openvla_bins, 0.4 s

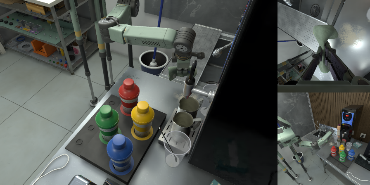R 205 -110 981, 16 32 93, -5 95 -32, 6. Base. Camera 1578, 0 -68 -73

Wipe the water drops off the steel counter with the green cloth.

54 143 136 108 132 156 9 128 128 128
